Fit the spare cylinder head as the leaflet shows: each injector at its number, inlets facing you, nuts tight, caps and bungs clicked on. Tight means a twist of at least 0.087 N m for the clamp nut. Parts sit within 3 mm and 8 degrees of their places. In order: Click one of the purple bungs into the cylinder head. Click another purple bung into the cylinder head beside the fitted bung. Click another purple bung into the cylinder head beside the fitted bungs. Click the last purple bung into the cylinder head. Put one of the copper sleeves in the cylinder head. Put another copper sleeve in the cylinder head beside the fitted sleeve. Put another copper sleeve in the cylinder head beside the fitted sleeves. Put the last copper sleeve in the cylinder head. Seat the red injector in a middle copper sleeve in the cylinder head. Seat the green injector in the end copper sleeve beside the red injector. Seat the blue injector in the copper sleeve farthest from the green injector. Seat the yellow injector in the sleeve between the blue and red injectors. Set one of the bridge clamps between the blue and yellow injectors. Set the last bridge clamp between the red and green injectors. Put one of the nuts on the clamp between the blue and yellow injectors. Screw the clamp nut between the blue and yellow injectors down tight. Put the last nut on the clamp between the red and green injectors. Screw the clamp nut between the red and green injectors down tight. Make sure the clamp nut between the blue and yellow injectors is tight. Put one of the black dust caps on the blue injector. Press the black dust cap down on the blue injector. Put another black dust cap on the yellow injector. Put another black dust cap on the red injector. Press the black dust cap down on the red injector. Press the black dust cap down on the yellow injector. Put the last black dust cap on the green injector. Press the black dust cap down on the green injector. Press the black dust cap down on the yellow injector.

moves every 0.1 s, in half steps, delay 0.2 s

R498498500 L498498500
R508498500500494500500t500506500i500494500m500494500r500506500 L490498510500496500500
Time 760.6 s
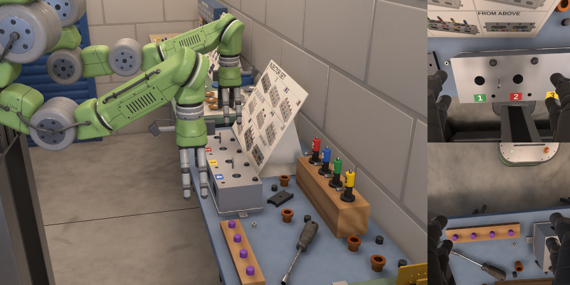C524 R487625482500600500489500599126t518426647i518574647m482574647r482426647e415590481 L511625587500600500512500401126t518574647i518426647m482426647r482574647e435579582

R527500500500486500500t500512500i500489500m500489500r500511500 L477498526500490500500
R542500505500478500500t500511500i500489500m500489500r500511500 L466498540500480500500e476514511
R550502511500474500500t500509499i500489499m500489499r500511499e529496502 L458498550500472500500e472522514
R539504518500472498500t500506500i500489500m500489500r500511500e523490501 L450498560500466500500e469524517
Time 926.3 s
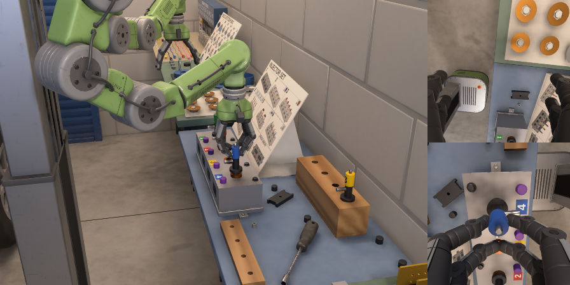C524 R512633535499600500402499482016t518484646i518516646m482506642r482495642e458580480 L466607671500600500596500527126t518574647i518426647m482426647r482574647e441566601

R499504496
hold
hold
R497502497t500512496i500482493m500491496r500509496
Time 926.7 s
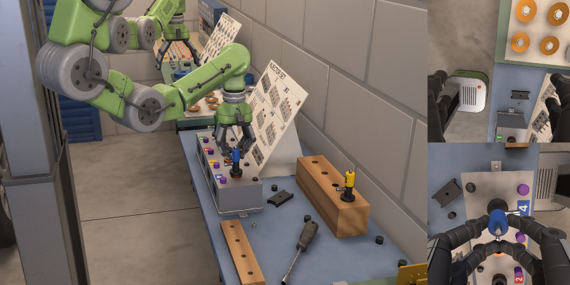C524 R512635535500600500402500482016t518484646i518516646m482506642r482495642e458581480 L466607671500600500596500527126t518574647i518426647m482426647r482574647e441566601

Rt500504499i500494498m500497499r500503499
Rt500499500i500501500m500501500r500499500
R497500497m500501500r500499500
R497494497t500499500i500502500m500502500r500498500
R498486498t500498500i500502500m500502500r500498500
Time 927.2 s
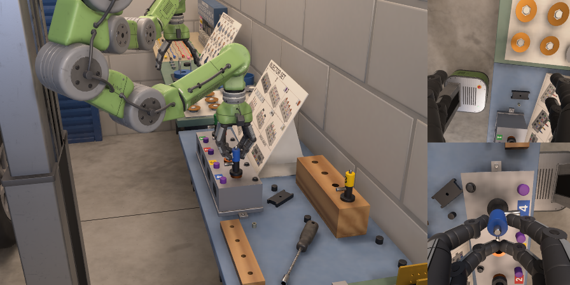C524 R512635535500600500402500482019t518482646i518517646m482507643r482493643e458581480 L466607671500600500596500527126t518574647i518426647m482426647r482574647e441566601

R500472498t500495500i500506500m500508501r500492501
R505460495t500487499i500511500m500517502r500482502
R523450485t500488500i500512500m500519503r500481503
R546446475t500493500m500515502r500485502
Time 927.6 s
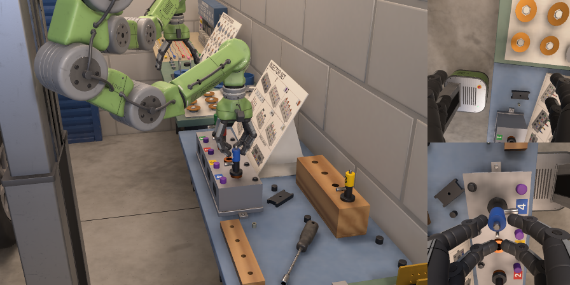C524 R512631534500600500402500482026t518478646i518520646m482512643r482489643e458580480 L466607671500600500596500527126t518574647i518426647m482426647r482574647e441566601

R570464464r500491501
R587486456m500505501r500495501
R594496452
R594498452
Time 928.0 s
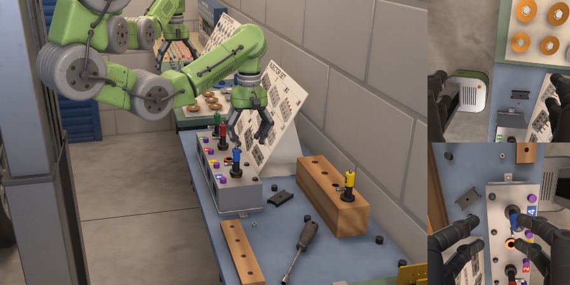C524 R526622528499600500402499482046t518468646i518531646m482529646r482471646e466575483 L466607671500600500596500527126t518574647i518426647m482426647r482574647e441566601

R593498451
R592498451
R593498451
R594498452
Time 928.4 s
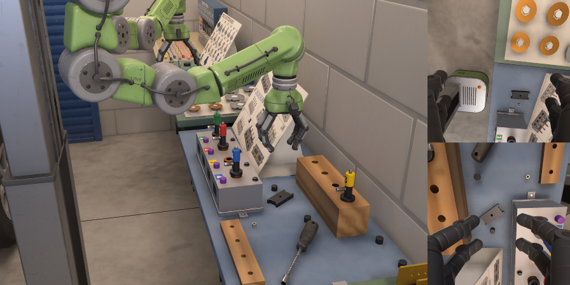C524 R547622518499600500402499482046t518468646i518531646m482531647r482469647e479572484 L466607671500600500596500527126t518574647i518426647m482426647r482574647e441566601

R594498452
R592500453
R588504454
R577508458
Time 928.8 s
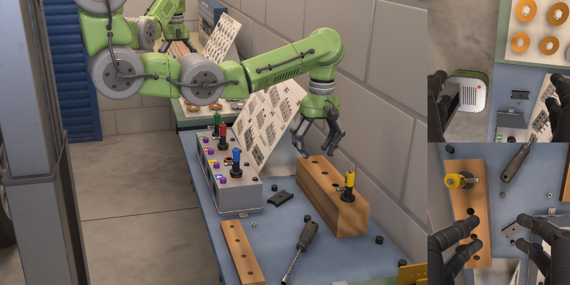C524 R565622509498600500402498482046t518468646i518531646m482531647r482469647e491568485 L466607671500600500596500527126t518574647i518426647m482426647r482574647e441566601

R553516472
R529520483501500496500
R511514493
R502504498
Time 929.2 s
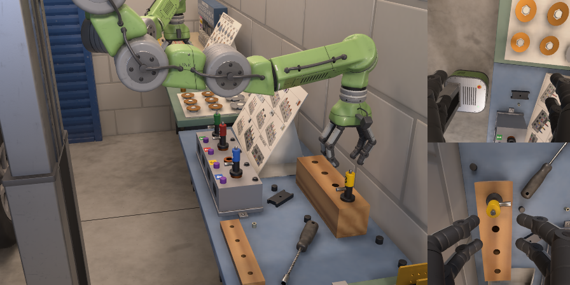C524 R579625502498600500402498482046t518468646i518531646m482531647r482469647e504563483 L466607671500600500596500526126t518574647i518426647m482426647r482574647e441566601

hold
R498500498
hold
hold
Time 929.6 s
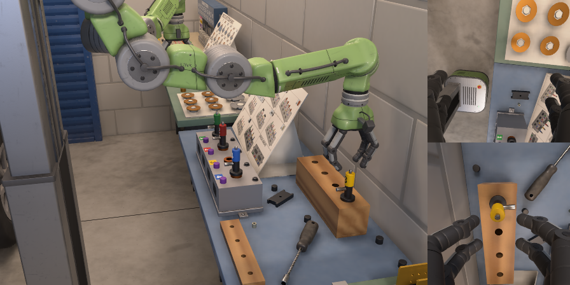C524 R580626501500600500402500482046t518468646i518531646m482531647r482469647e505564483 L466607671500600500596500527126t518574647i518426647m482426647r482574647e441566601

hold
R500500498
hold
hold
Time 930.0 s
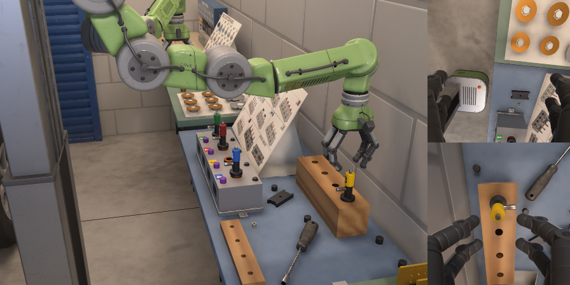C524 R580626501500600500402500482046t518468646i518531646m482531647r482469647e505564483 L466607671500600500596500527126t518574647i518426647m482426647r482574647e441566601

hold
R498520498t500505500i500495500m500494500r500506500
R498544500t500511500i500489500m500489500r500511500
R498548500t500511500i500488500m500488500r500512500
R500536498t500511500i500488500m500488500r500512500
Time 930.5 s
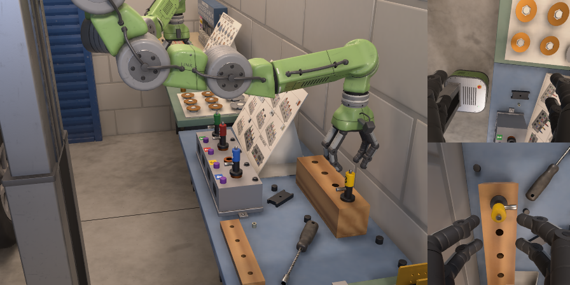C524 R580630502500600500402500482042t518471646i518529646m482528647r482472647e505565483 L466607671500600500596500527126t518574647i518426647m482426647r482574647e441566601

R500520498t500511500i500488500m500488500r500512500
R497506497t500501500i500497499m500497499r500503499
Rt501504498i500490496m500492496r500508496
Rt501510495i500481491m500485492r500515492
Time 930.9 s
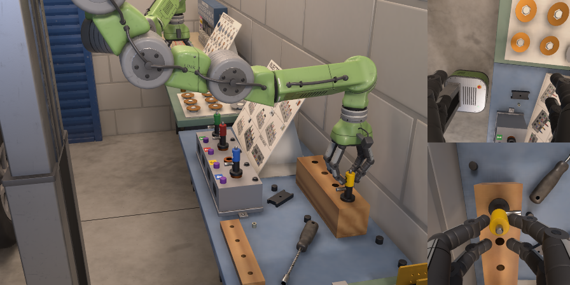C524 R580636502499600500402499482019t518483646i518518647m482516647r482484647e506566483 L466607671500600500596500526126t518574647i518426647m482426647r482574647e441566601

R500498498t500515493i500478489m500481490r500519490
Ri500479490m500486493r500514493
Rt500517493i500477490m500487494r500513494
hold
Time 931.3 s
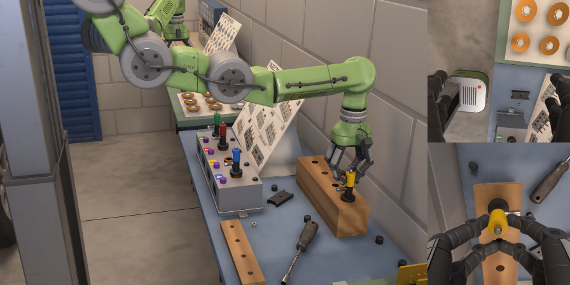C524 R580636502500600500402500482016t519484646i518516646m482506642r482494642e505567483 L466607671500600500596500527126t518574647i518426647m482426647r482574647e441566601

hold
R498492498r500513494
R498476498
R498454498
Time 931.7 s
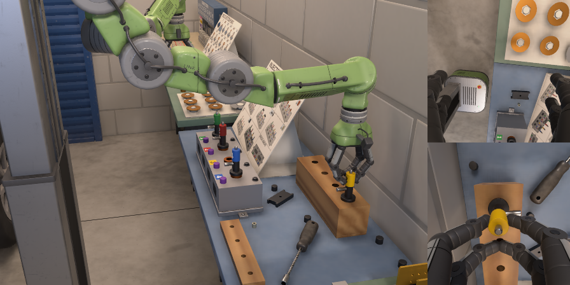C524 R580636502500600500402500482016t519484646i518516646m482506642r482495642e505567483 L466607671500600500596500527126t518574647i518426647m482426647r482574647e441566601

R497430497
R495412497
R492406502
R484410510
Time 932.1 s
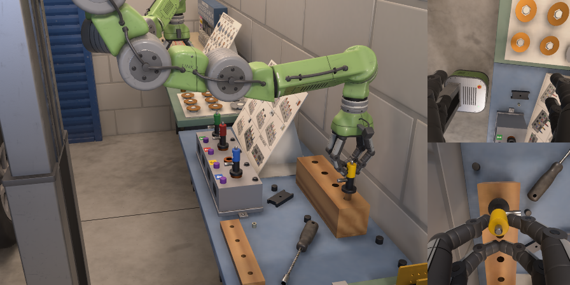C524 R580626502500600501402500482016t519484646i518516646m482506642r482495642e505563483 L466607671500600500596500527126t518574647i518426647m482426647r482574647e441565601

R461422529
R437434547
R422442556
R421444559
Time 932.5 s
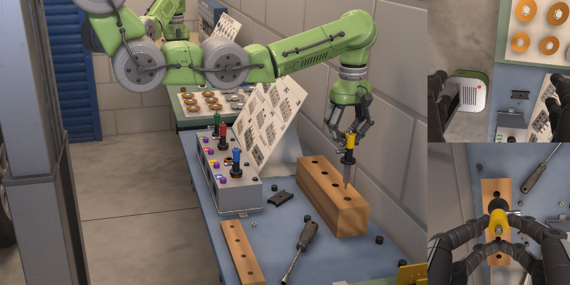C524 R575608506501600501402501482016t519484646i518516646m482506642r482495642e499559485 L466607671500600500596500527126t518574647i518426647m482426647r482574647e441565601

R419448561
R418458563
R414470564
R412482567
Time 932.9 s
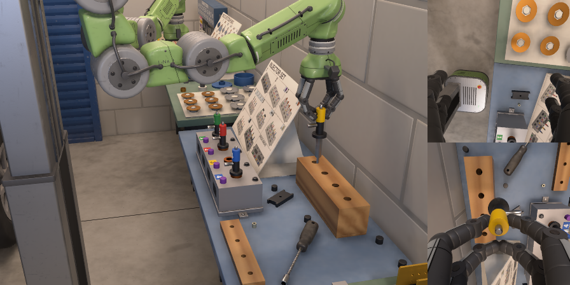C524 R561598518501600501402501482016t519484646i518516646m482506642r482495642e491557488 L466607671500600500596500527126t518574647i518426647m482426647r482574647e441565601

R411494569i501476490
R411504569i501476490
R410516567i501476490
R414528564i501476489
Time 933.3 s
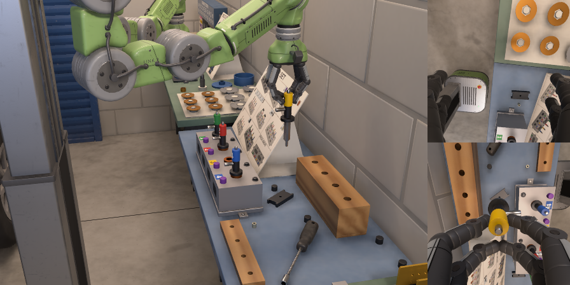C524 R543594532501600500402501482016t519484646i518516646m482506642r482495642e481557492 L466607671500600500596500527126t518574647i518426647m482426647r482574647e441565601

R417540561i502476489
R421544559i502476489
R424546556i502476489
R431544550i502476489
